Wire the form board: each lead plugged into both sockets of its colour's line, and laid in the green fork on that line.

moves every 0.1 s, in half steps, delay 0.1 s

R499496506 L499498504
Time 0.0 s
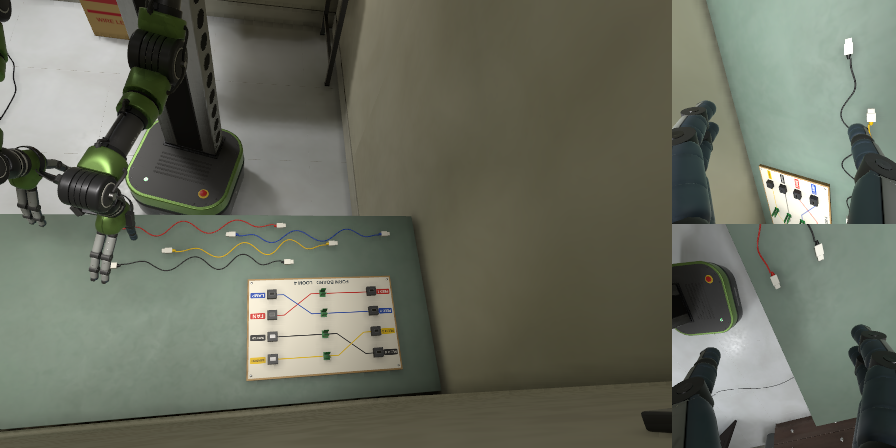C563 R373736367500600500482500402126t500425646i512574647m488574647e354654431 L418736331491588453516548586126t500575645i512426647m488426647e435675428

hold
hold
hold
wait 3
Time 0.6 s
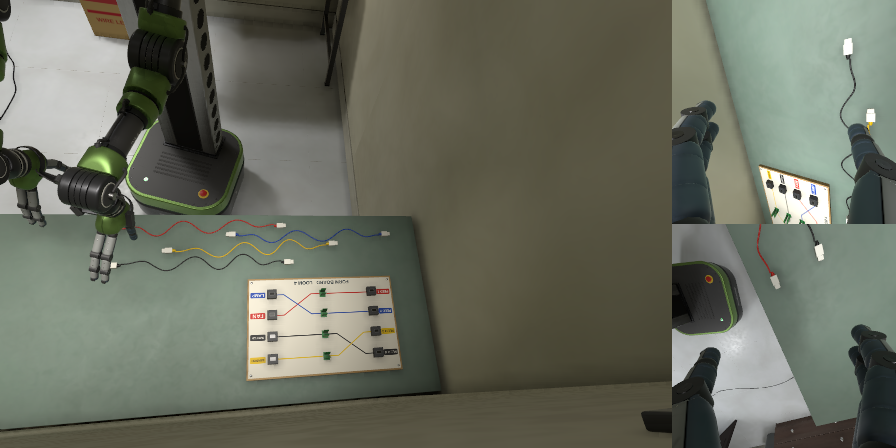C563 R373736367500600500482500402126t500425646i512574647m488574647e354653430 L418736331491588453516548587126t500575645i512426647m488426647e435675428

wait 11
R497498504498500500500t500501500i500499500m500499500 Lt500499500i500501500m500501500
R495508493490502499500t500509500i500491500m500491500 L499502508t500491500i500509500m500509500
R488522483482504500500t500512500i500488500m500488500 L496508517500498498500t500488500i500512500m500512500
R464546488478504505500t500511500i500489500m500489500 L493526541498496496500t500489500i500511500m500511500
R440568504477502509500t500510499i500490499m500490499 L490542568497492492500t500489500i500511500m500511500
R416584525479500513500t500511500i500489500m500489500 L489552590495490491500t500489500i500511500m500511500
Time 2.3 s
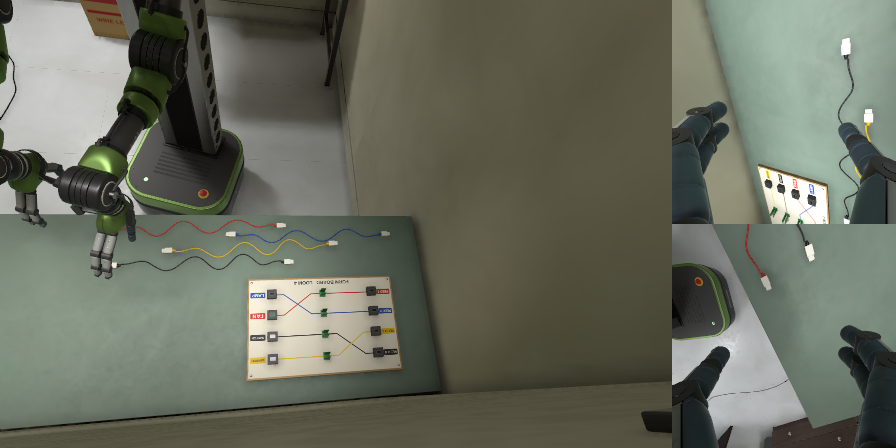C563 R370741364499600492481492402106t500438646i512561647m488561647e352659434 L418739334493588453515548587107t500563646i512439647m488439647e435679433

R406586538478500515500t500511500i500489500m500489500 L491554604495490489500t500489500i500511500m500511500
R402580553478502517500t500512500i500488500m500488500 L494550612493490489500t500489500i500511500m500511500
R401572563478502517500t500511497i500489496m500489496 L498546615493490489500t500489497i500511496m500511496
R403560575478502519500t500511492i500489491m500489491 L503540617493488491500t500489493i500511492m500511492
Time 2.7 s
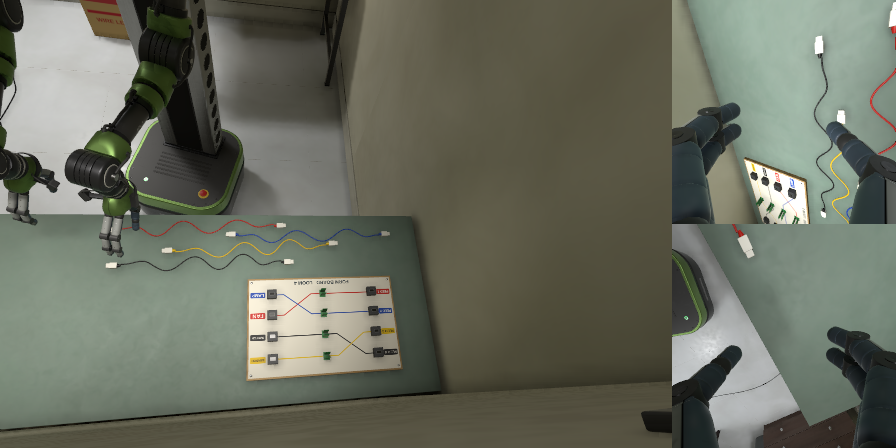C563 R356754369491598481482479404078t500452646i512547647m488547647e346677449 L417747350501586450513550586080t500549646i512452647m488452647e436690450

R404550583480502519500t500513485i500487485m500487485 L507534618493488491500t500488486i500513485m500513485
R407538592480504521500t500512487i500489488m500489488 L513526619493488491500t500488486i500512487m500512487
R408526600480504521500t500511491i500489492m500489492 L517518621493488491500t500489491i500511492m500511492
R413512608482504520500t500510496i500490497m500490497 L521510618493488491500t500489496i500510497m500510497
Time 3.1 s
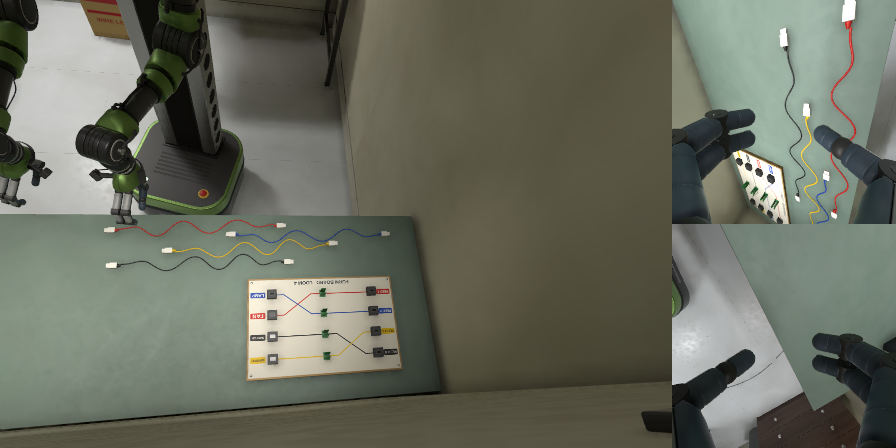C563 R340762381481594471483467407046t500468631i512531632m488531632e341691469 L418752368508584446510553584047t500533632i512469632m488469632e439697468

R417500611482504520500t500506499i500494499m500494499 L523504618493490491500t500490499i500506500m500506500
R424488614484504518500t500505500i500495500m500495500 L526498614493490493500t500494500i500505500m500505500
R428480616484506518500t500505500i500496500m500496500 L528494609493490493500t500499500i500501500m500501500
R434468617486506518500t500504498i500497499m500497499 L531488605493490493500t500495497i500505498m500505498
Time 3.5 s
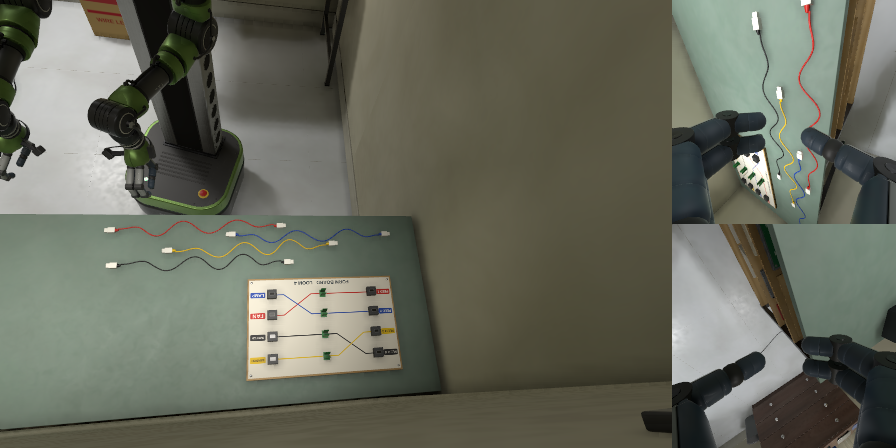C563 R329763396472589463485458410031t500475629i512523630m488523630e339697487 L421753385515582444508555583030t500523630i512476631m488476631e443700482

R438460617486506520500t500502500i500498500m500498500 L533484601493490493500t500498500i500503500m500503500
R444452616486506520500t500504498i500497499m500497499 L534478596493490493500t500495498i500503499m500503499
R448446613488506518500t500499501i500500501m500500501 L536474592493490495500t500501501i500499501m500499501
R453444605488506516500t500500501i500500501m500500501 L533472585493492495500t500501501i500500501m500500501
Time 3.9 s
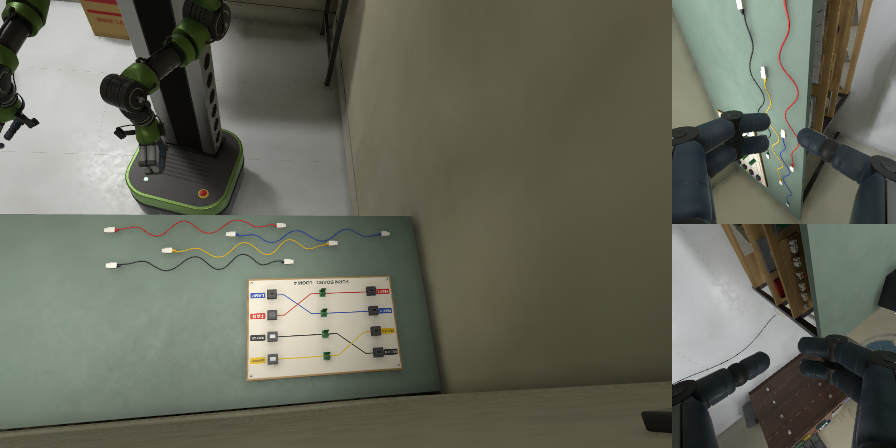C563 R317756417462582457487449415022t500480628i512520630m488520630e338700515 L427750402521578442506559581022t500519628i512480630m488480630e451699501

R459444594490506515500 L532474575494492497500
R469452574492504513500 L526478559496494497500
R479462555493504511500 L520482544496496497500
R488476534 L511488527
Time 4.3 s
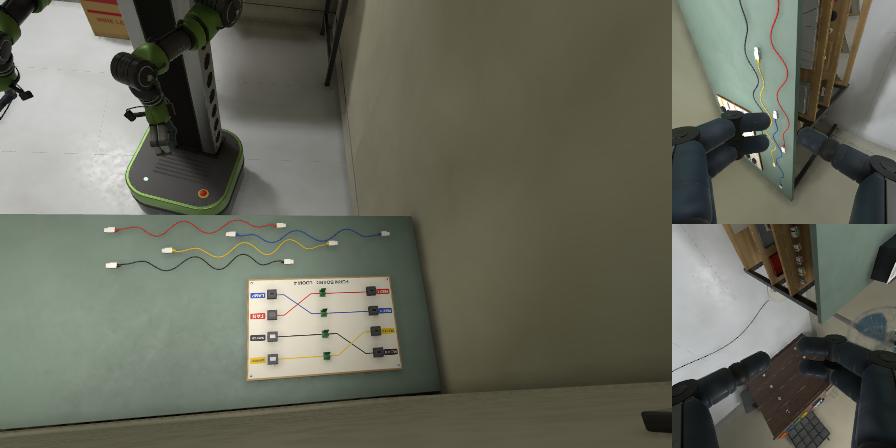C563 R311748431455576453489443418024t500479629i512520631m488520631e339698529 L432746414525576440503561579024t500521630i512480631m488480631e457697510

hold
hold
hold
hold
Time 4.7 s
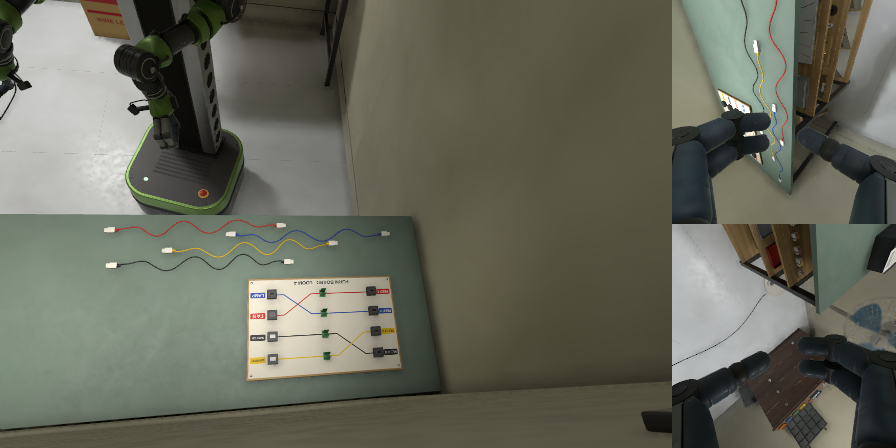C563 R310745434453574453489442419024t500479629i512520631m488520631e339697532 L433745416526575439504562578024t500521630i512480631m488480631e458697512

B501502501
B504507503
B508516506
R504498498 B513525509
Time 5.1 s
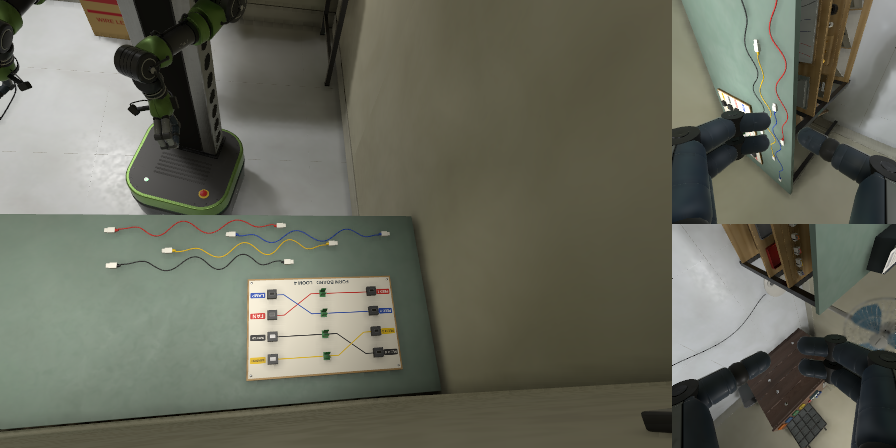C563 R311746433453574453490442419024t500479629i512520631m488520631e342697529 L434745416527575439503562578024t500521630i512480631m488480631e461697511

B517533512
B522540515
B525547518
B528553520
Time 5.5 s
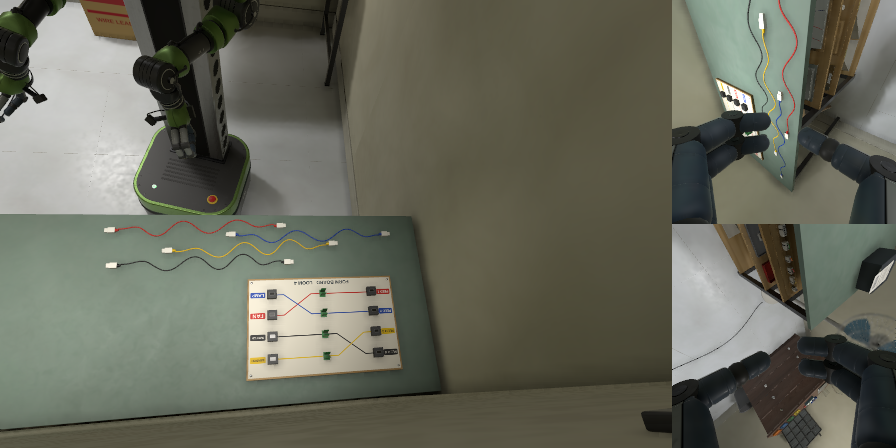C563 R327745420455574451493442419024t500479629i512520631m488520631e355697516 L451745407529575441500562578024t500521630i512480631m488480631e475697502

B529558522
B531562523
L504500501 B532565525
B534566525
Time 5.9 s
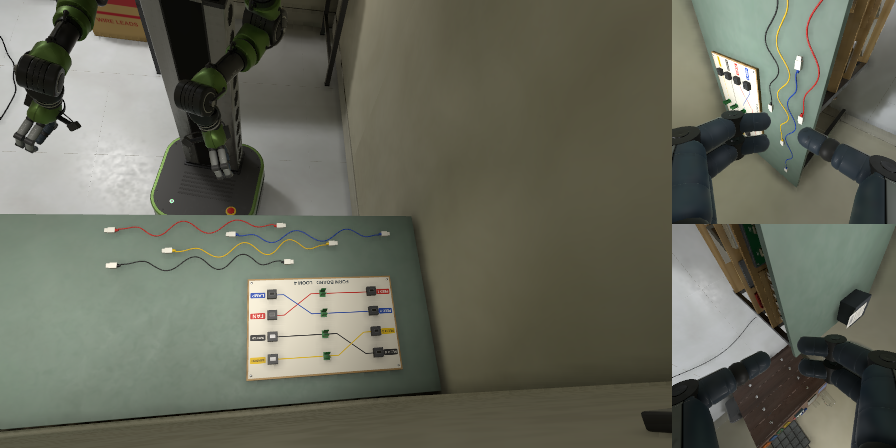C563 R351746402458575449497442419024t500479629i512520631m488520631e372697502 L476745396532575442496562579024t500521630i512480631m488480631e492697494

B534566525
B533565524
B532562524
B530559523
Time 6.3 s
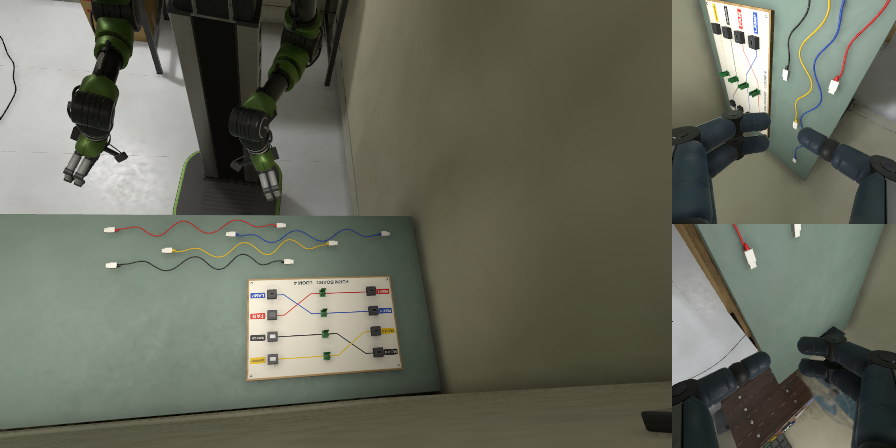C563 R385746381461575446503442418024t500479629i512520631m488520631e397697483 L509746384536575445491562578024t500521630i512480631m488480631e518697483

B528554521
B525549518
B522542516
B518535513
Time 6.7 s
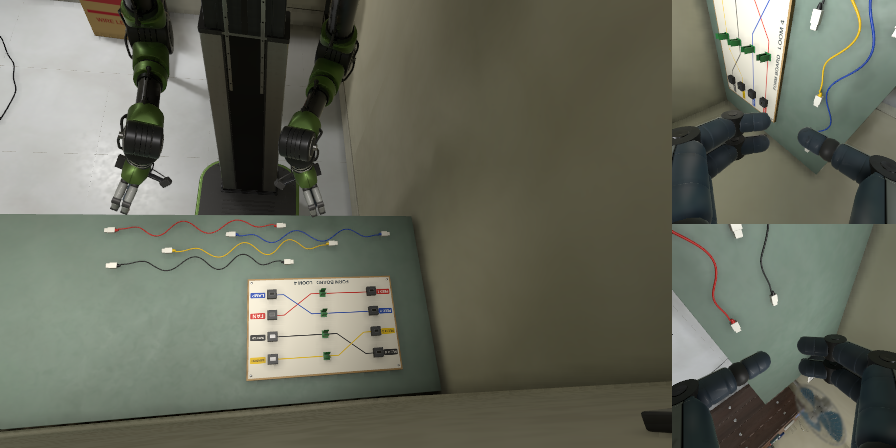C563 R416745364465574443508442419024t500479629i512520631m488520631e424697465 L541746375539575447485562577024t500521630i512480631m488480631e544697474

B514527510
B510518507
B505509504
hold
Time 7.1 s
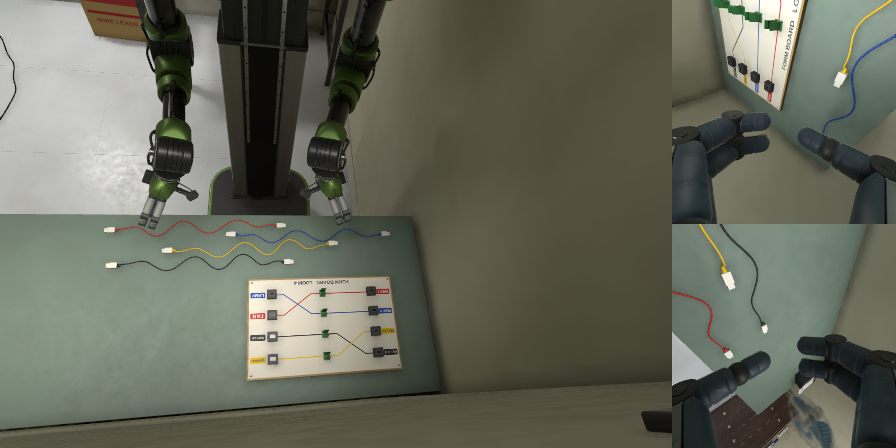C563 R430745357466574442511442419024t500479629i512520631m488520631e433697460 L554746372541575448483562577024t500521630i512480631m488480631e553697472

hold
hold
hold
hold
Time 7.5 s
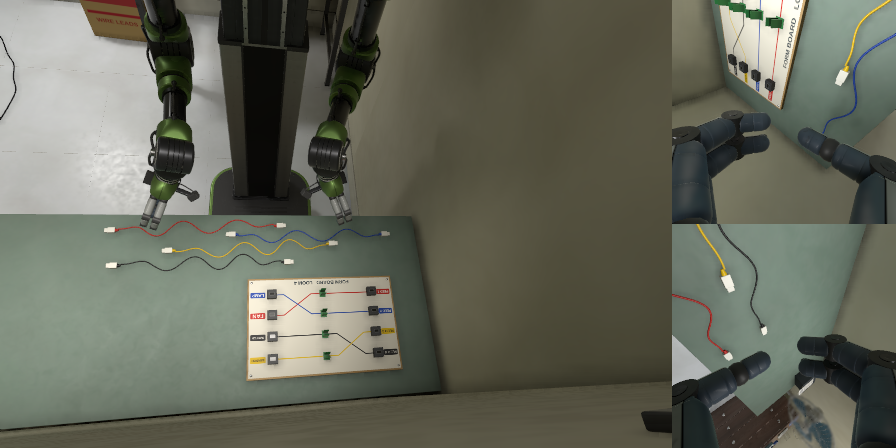C563 R429745358466574442510442419024t500479629i512520631m488520631e433697460 L553745373541575448483562577024t500521630i512480631m488480631e552697472

R504502499 L504504499
R504514499504508503500 L502516500506494497500
R504532498507514507500 L500532500509486495500
R503554496509522511500 L498552498515478490500
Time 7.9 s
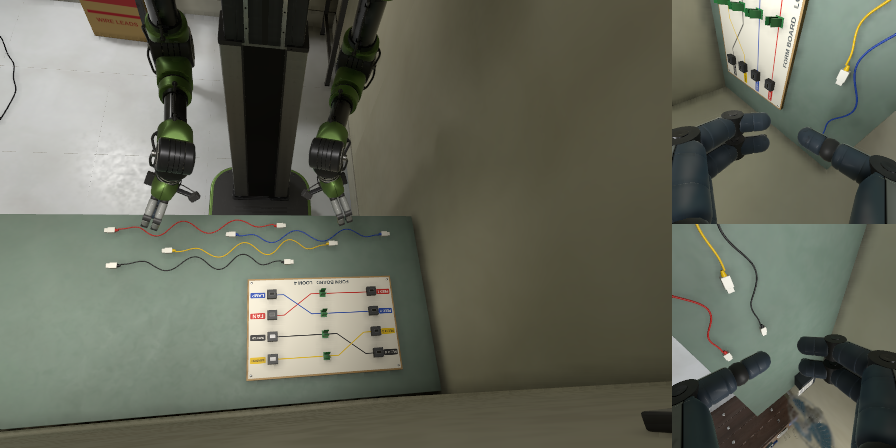C563 R430747358465575444509443418024t500479629i512520631m488520631e433698458 L554747372542576450483561577024t500521630i512480631m488480631e552697470

R505570495512528515500 L500570498517472488500
R507578493512530517500 L501578496518470486500
R509580493511532521500 L501582496518470484500
R509580493511530523500 L501580496520470481500
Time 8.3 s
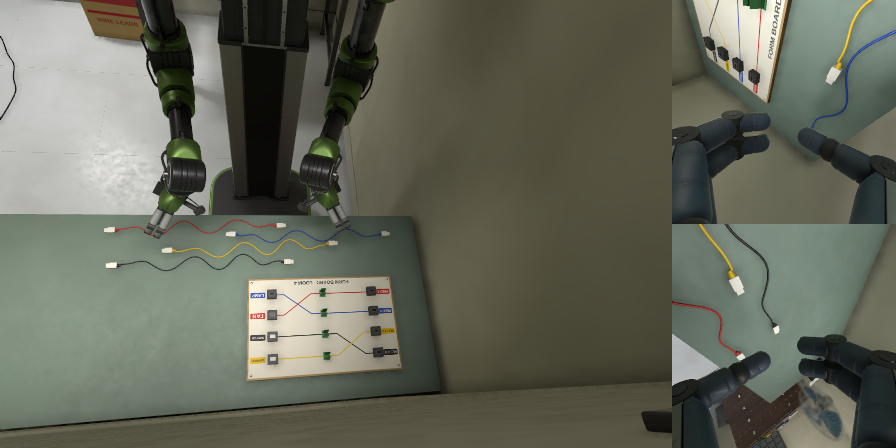C563 R430756357453575453503448415024t500479629i512520631m488520631e434699451 L554756372552576461476556579024t500521630i512480631m488480631e551699463

R509576495513530523500 L502576498520472481500
R507568495513526523500 L500568498520474481500
R508558497515524522500 L500560500520478481500
R506546497513518521500 L500546500518482484500
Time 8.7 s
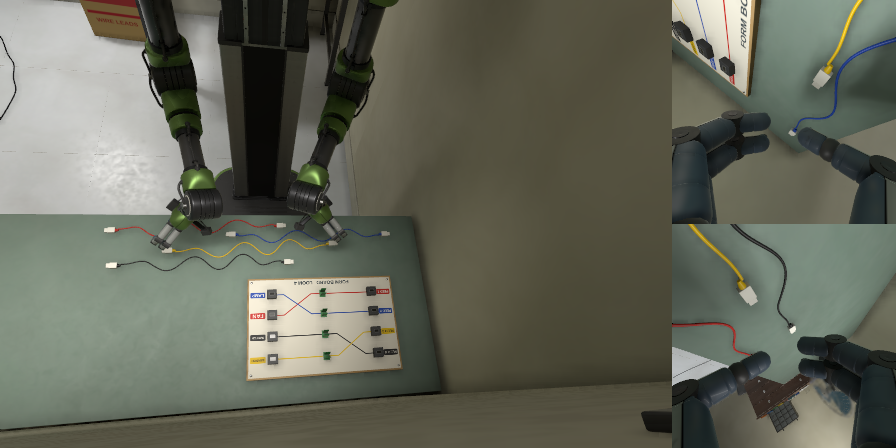C563 R431769356436569468494454412024t500479629i512520631m488520631e438700435 L554770371566573481468550581024t500521630i512480631m488480631e547700447

R504532499512514517500 L500532500514486486500
L500516500509492493500
R500506502
hold
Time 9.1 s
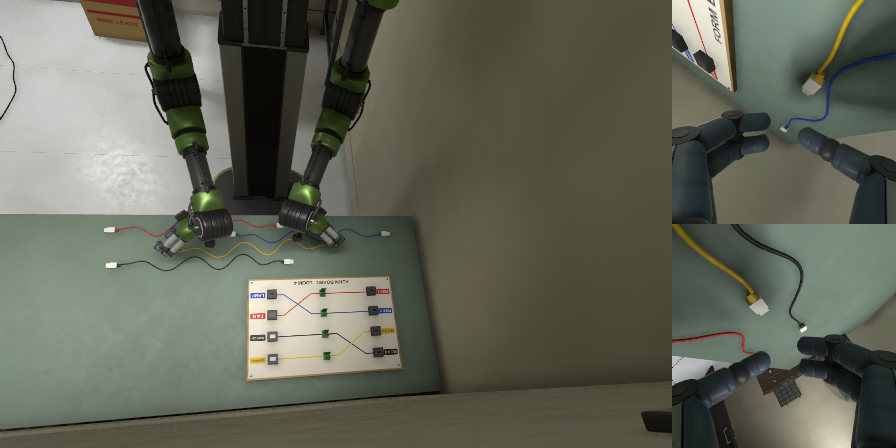C563 R431774355427565477491459409024t500479629i512520631m488520631e442699427 L554775371572569492466546582024t500521630i512480631m488480631e544700440

hold
hold
hold
R500516500506502499500 L500516500506498499500
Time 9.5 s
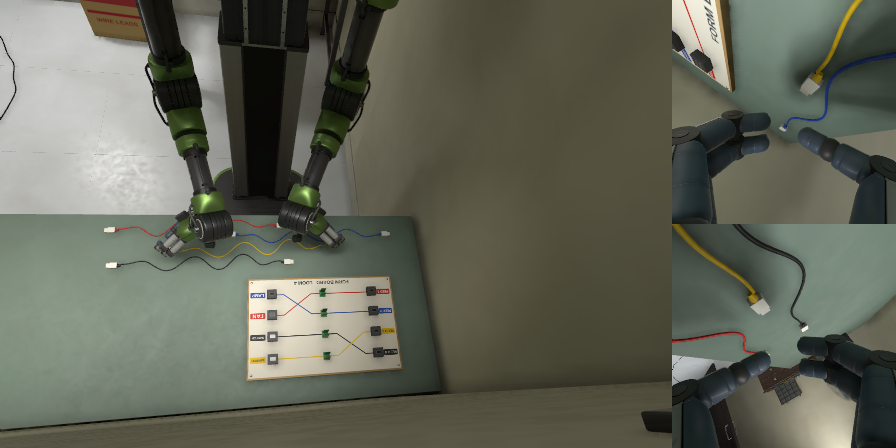C563 R431775355427565478491459409024t500479629i512520631m488520631e442699427 L554775372572569492466546582024t500521630i512480631m488480631e544700439

R498532500512504500500 L500532500514496500500
R498542500516506500500 L498542500522496499500
R498544500516506500500 L498544498526494499500
R498542502516506500500 L498542498528494496500
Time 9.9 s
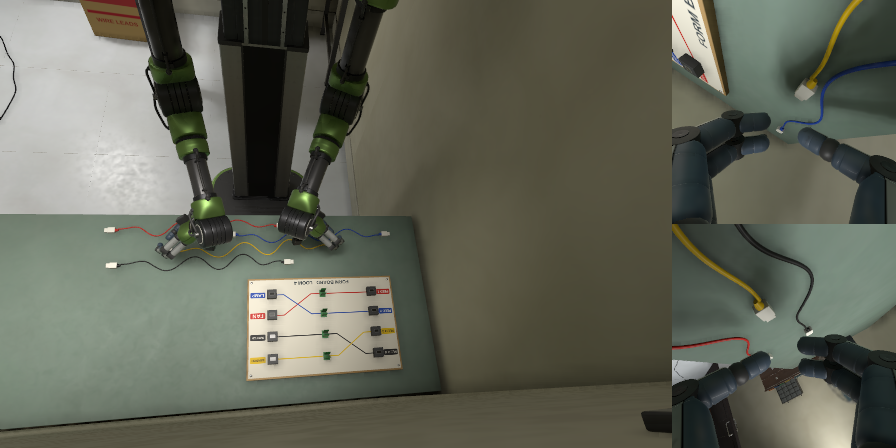C563 R431778355427566482490463408024t500479629i512520631m488520631e443698422 L554779372572569497465541584024t500521630i512480631m488480631e543699434

R498540502516504500500 L498540500526494497500
R499534504 L500534500520496497500
R500528502506502499500 L500526502
R500520502 L500520502
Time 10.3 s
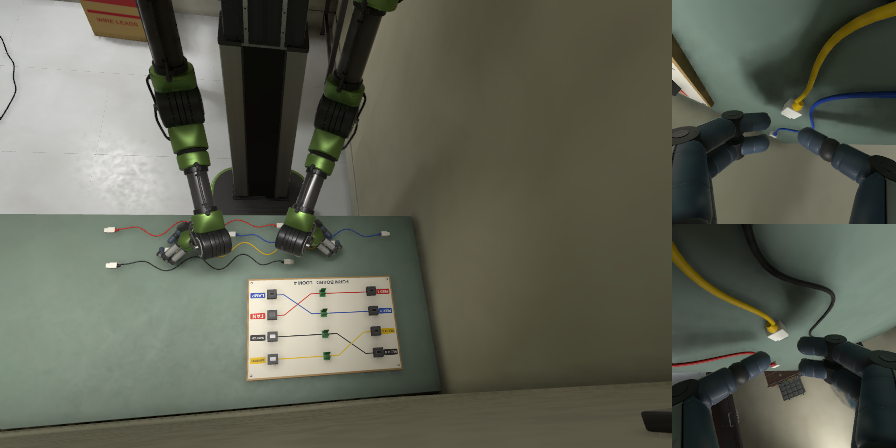C563 R431786355426567490487472405024t500479629i512520631m488520631e446696412 L554786371574567509463529588024t500521630i512480631m488480631e539695419

R500514502 L500514502
R500510502 L501508494
R500508502 L502504488
R500506502 L502502484
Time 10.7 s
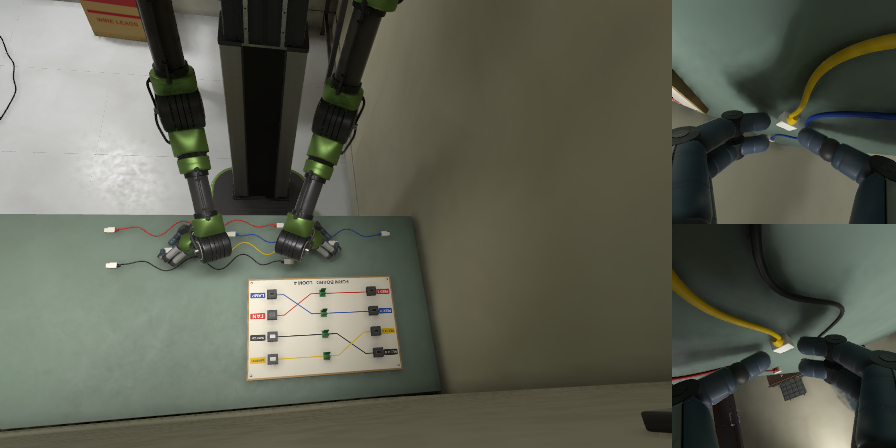C563 R431788356426567490487472405024t500479629i512520631m488520631e447695410 L554788371574567510463528589024t500521630i512480631m488480631e538694416

R500504502 L502502484
R500504502 L502502482
L502504486
L502504488
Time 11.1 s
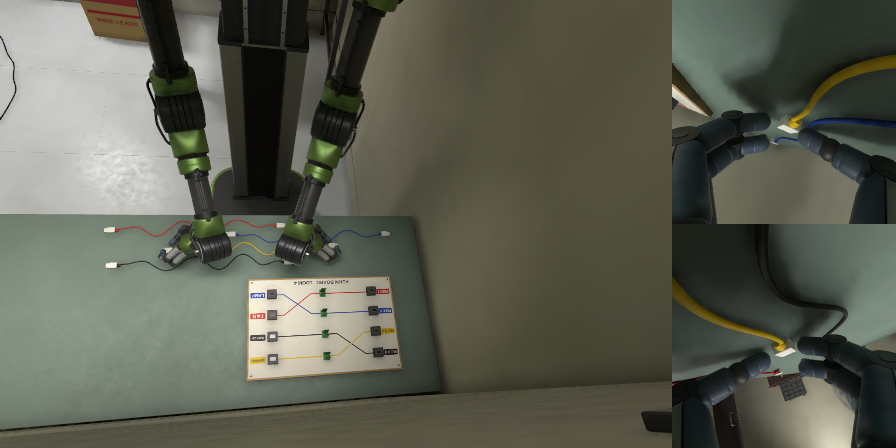C563 R431789356426567491487472405023t500480629i512520631m488520631e447695410 L555789368574567511463527589024t500521630i512480631m488480631e537692412

Rt500498501
hold
hold
hold
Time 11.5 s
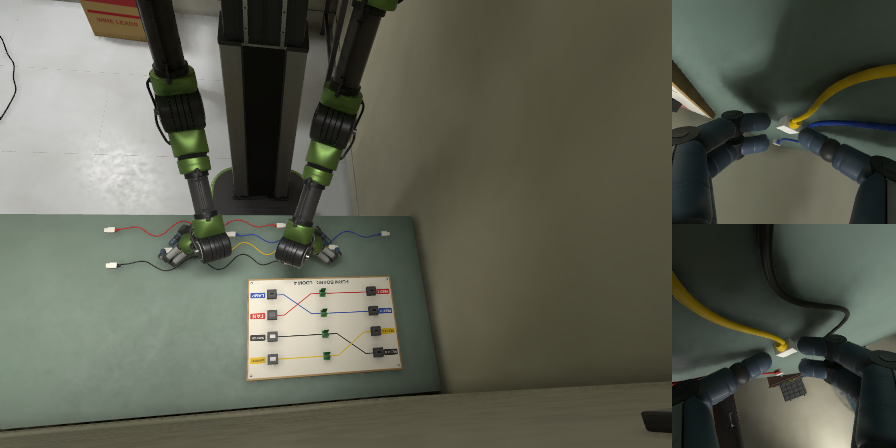C563 R431789356427567491487472405023t500480629i512520631m488520631e447695409 L555789367574567511463527589024t500521629i512480631m488480631e537691409

Rt500504501i500495500m500495500 L500504502496506501500t500495500i500506499m500506499
L501504506496510501500
Rt500504501i500494500m500494500 L501504508496510501500
Rt500504501i500494500m500494500 L503504506t500496501i500505500m500505500
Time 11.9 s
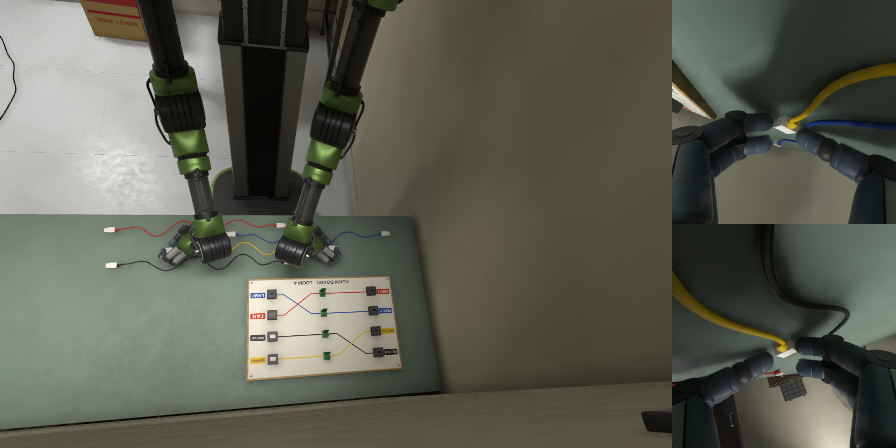C563 R431789356427567491487472405015t500484629i512516631m488516631e447695409 L555789367574567508465528590016t500517629i512484630m488484630e537693412

R500500500t500505500m500494499 Lt500496501i500505500m500505500
R500502502t500505500i500494500m500494500 L502504502t500499501i500500501
Rt500500499i500499499m500495499 Lt500502500m500505500
Rm500495500 L502506502i500500499m500505500
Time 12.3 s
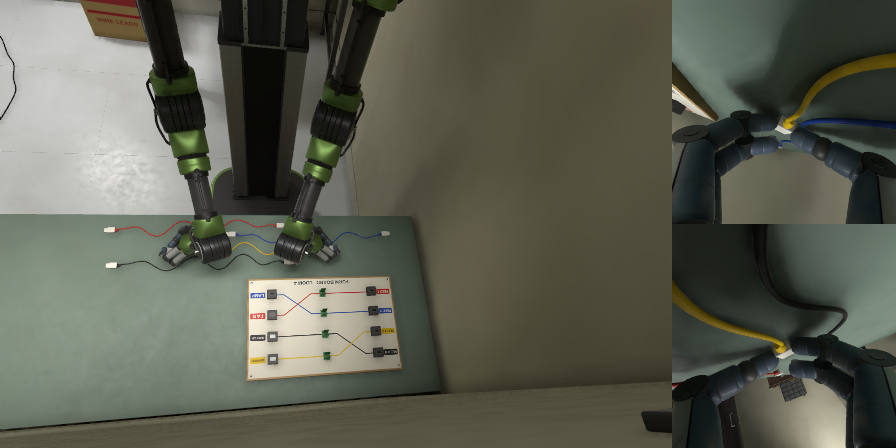C563 R431789355427567490487472405008t500487630i512514632m488510631e447695409 L555789368574567506467528590010t500514629i512486631m488489630e537693413

Rt500502499i500498499m500500499 Lt500502501i500500499m500505500
R500504502t500505498i500496498m500500499 Lm500505500
Ri500495499m500500499 L500506502m500505500
Lm500505500
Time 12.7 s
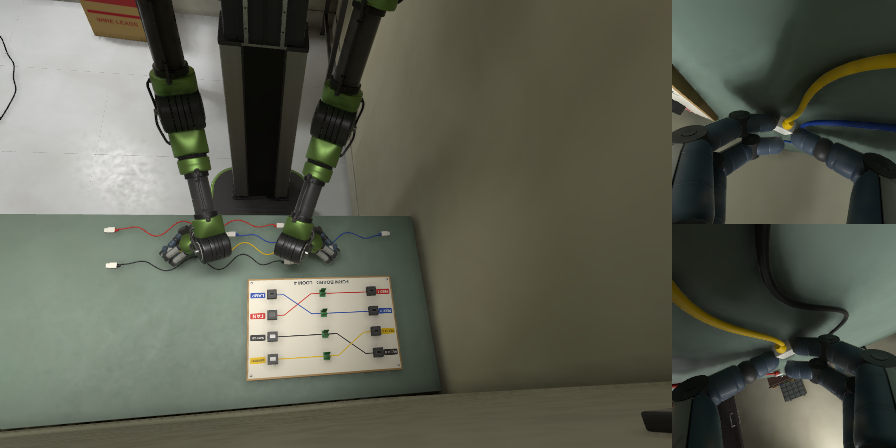C563 R431790356427567490487472405006t500488629i512515631m488507630e447695409 L555789368574567506467528590007t500514628i512485631m488495631e537693413

Lt500501501i500501500m500500499
Rm500499500 Lt500498500i500503499m500501499
Li500504499
hold
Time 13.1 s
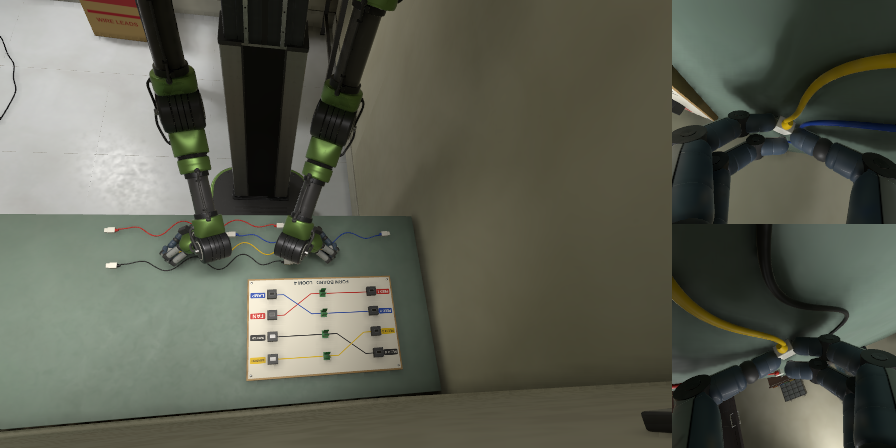C563 R431790356427567490487471405006t500489629i512516631m488507629e447695409 L555790368574567506467528590006t500514628i512485630m488497630e537693413

R500498500 L502502500
R500494502 L502496500
R502482502500500502500 L500484502498500500500
R502470502 L498472502496500499500
